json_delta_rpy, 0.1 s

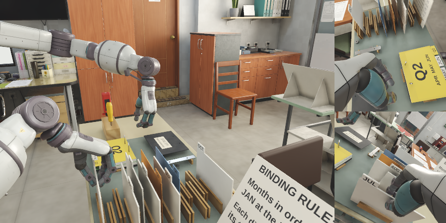R 554 5 929, 1 -1 -100, 94 34 0, 0, tips 22 49 152, 33 67 154, 10 67 154. L 637 441 931, -43 29 -86, -47 73 49, 18, tips 21 -39 153, 30 -77 154, 6 -77 155. Base. Camera 751 -590 1351, 2 94 -34, 100 -2 -2

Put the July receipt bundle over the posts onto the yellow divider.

{"right": {"position": {"x": 0.7, "y": 0.6, "z": 12.5}}}
